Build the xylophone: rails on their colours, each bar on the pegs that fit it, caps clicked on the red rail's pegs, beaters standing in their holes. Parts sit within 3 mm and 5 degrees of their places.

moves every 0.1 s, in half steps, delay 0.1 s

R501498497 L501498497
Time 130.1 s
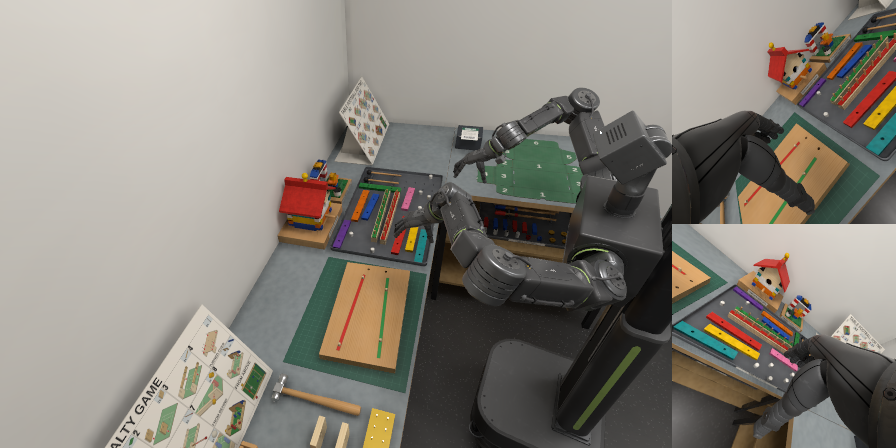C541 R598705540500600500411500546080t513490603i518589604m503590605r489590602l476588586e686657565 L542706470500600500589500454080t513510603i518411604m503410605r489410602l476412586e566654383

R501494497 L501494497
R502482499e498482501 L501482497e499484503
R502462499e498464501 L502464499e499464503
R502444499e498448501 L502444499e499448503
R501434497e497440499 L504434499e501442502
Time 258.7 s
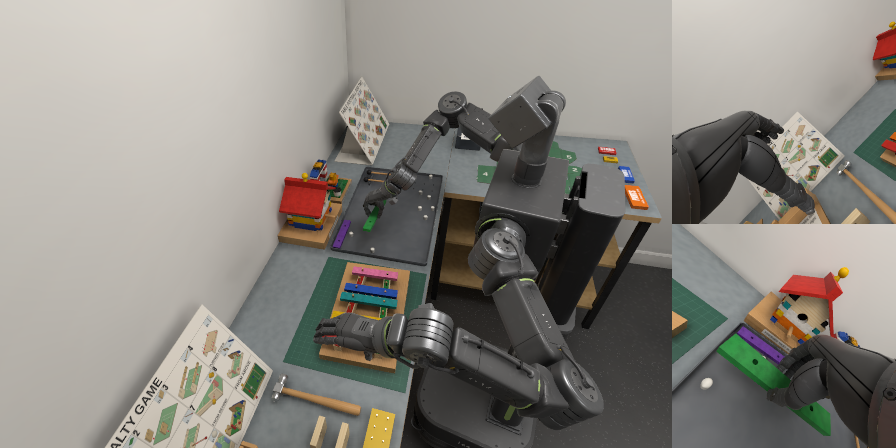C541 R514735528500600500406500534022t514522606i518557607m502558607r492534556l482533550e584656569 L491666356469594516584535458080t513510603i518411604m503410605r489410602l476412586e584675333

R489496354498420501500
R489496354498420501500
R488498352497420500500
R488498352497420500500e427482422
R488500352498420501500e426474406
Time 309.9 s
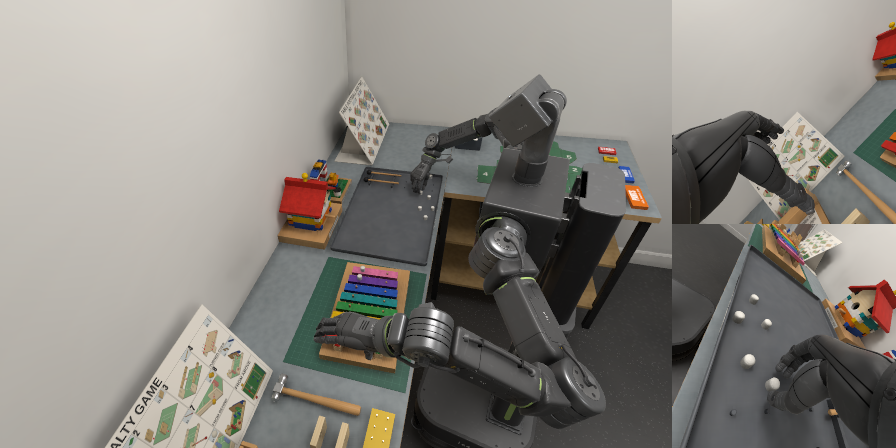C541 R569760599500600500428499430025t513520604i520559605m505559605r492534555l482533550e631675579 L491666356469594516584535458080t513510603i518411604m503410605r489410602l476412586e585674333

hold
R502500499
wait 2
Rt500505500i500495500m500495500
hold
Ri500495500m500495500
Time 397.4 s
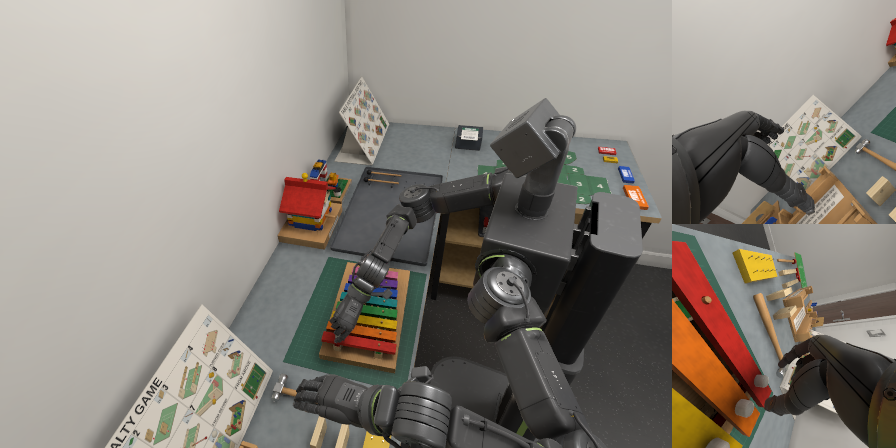C541 R482739412449585512477500403039t512506606i519576607m504540584r491535548l482535544e546694494 L484666327469594516584535458080t513510603i518411604m503410605r489410602l476412586e578675304

Rt501486498m501545521r500499506l500499503
Rt500491498i500505499r500500504
Ri500503499m500514499r500501503l500500501
Rr500500502l500500501
hold
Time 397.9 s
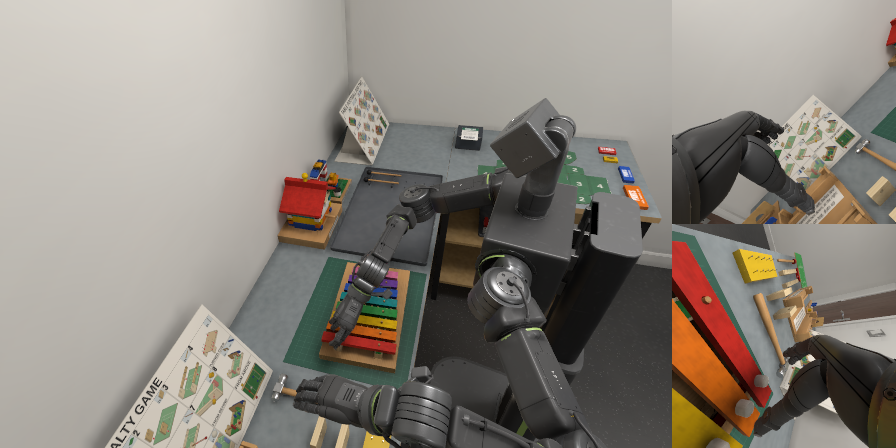C541 R482739412449585512477500403080t513490603i520588605m505587605r492534555l482533547e546694494 L484666327469594516584535458080t513510603i518411604m503410605r489410602l476412586e578675304

Rl500500501
R501498502498504497500t500504501i500495500m500494500l501499502
R501498502494510492500i500495500
R501496502489522481500t500505501i500496500m500494500
R500496503484532472500t500507501i501501499m500494501
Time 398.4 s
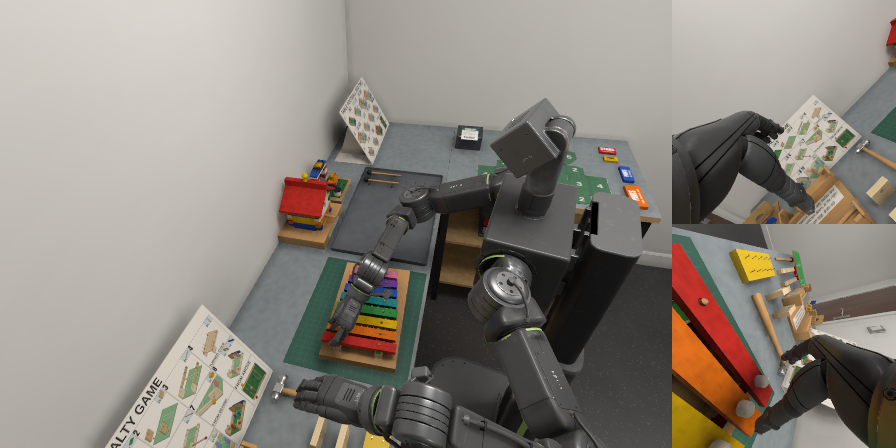C541 R482739412452587512473499404077t513493604i519581607m505584605r492534556l482533549e546695494 L484666327469594516584535458080t513510603i518411604m503410605r489410602l476412586e578675304

R497496502480542463500t500506500i501503498m500494500
R497496502477548458500m500495500
R497496502475552456500t500504500i500508498m500495500e491488481
R498498504475550456500t500505500m500495500
R498498504477544462500t500505500m500495500e489480488
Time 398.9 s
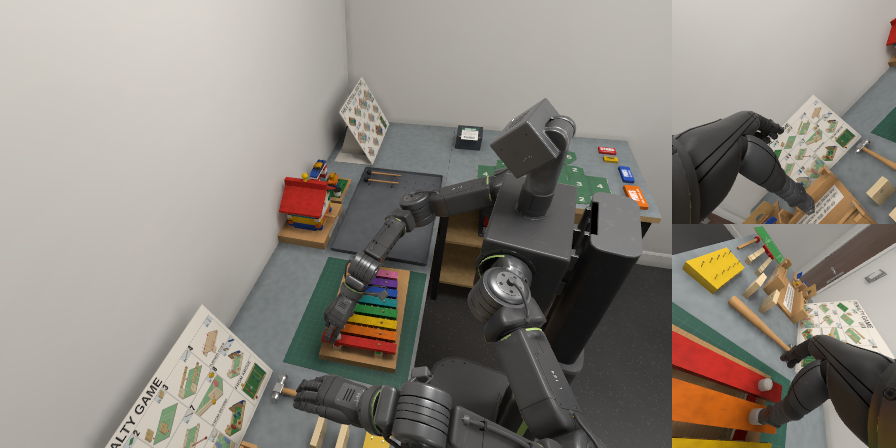C541 R482739413485599507441497420066t513501605i520584606m505576605r492534556l482532550e546695490 L484666327469594516584535458080t513510603i518411604m503410605r489410602l476412586e578675304

R500500503483534470500t500504500m500495500
R500500503489524481500t500504500m500495500e492482496
Rt500505500m500495500
Rm500495500
Rt500504500m500495500
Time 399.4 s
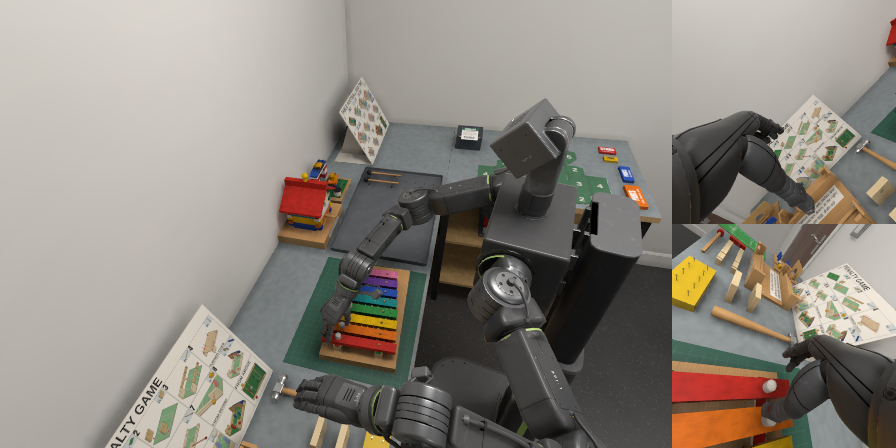C541 R482739413500600500428500431057t513508605i520587605m505568605r492534556l482532550e544692489 L484666327469594516584535458080t513510603i518411604m503410605r489410602l476412586e578675304

Rt500504500m500495500
Rt500504500m500495500
Rt500504500m500495500
Rt500503500m500495500
Rt500503500m500495500
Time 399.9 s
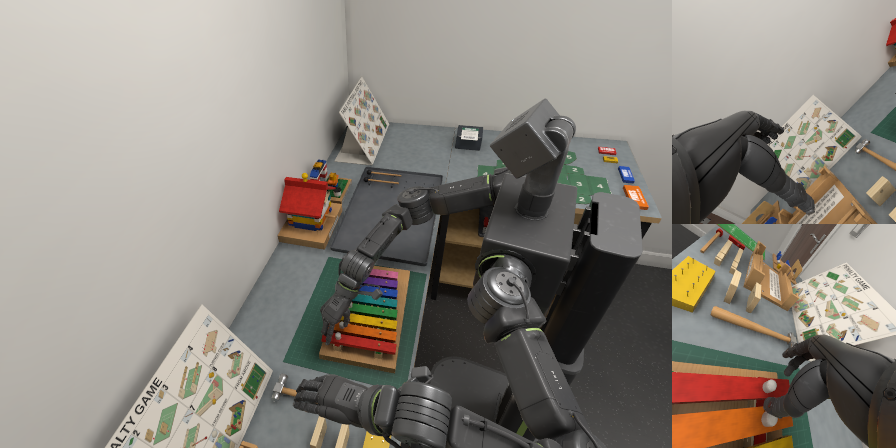C541 R482739413500600500428500431048t513513605i520587605m505561605r492534556l482532550e544692489 L484666327469594516584535458080t513510603i518411604m503410605r489410602l476412586e578675304

Rt500503500m500495500
Rt500503500m500495500
Rt500503500m500495500
Rt500503500m500495500
Rt500503500m500495500
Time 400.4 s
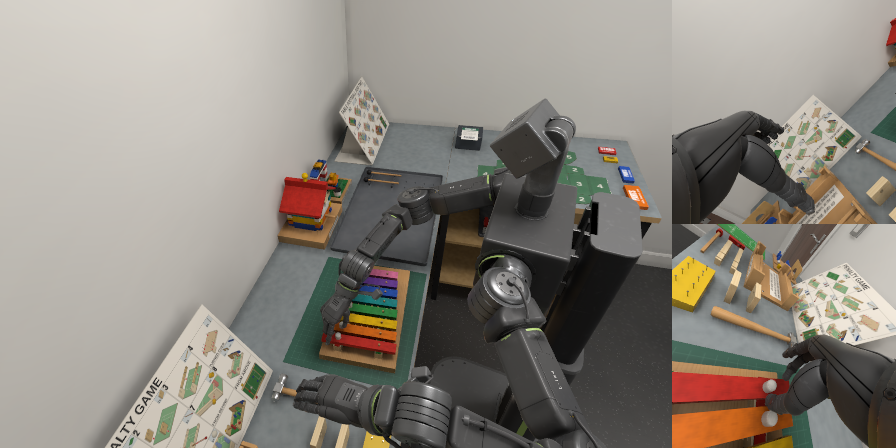C541 R482739413500600500428500431041t513517605i520587605m505554605r492534556l482532550e544692489 L484666327469594516584535458080t513510603i518411604m503410605r489410602l476412586e578675304

Rt500503500m500495500
Rt500503500m500495500
Rt500503500
Rt500503500
Rt500504500
Rt500504500
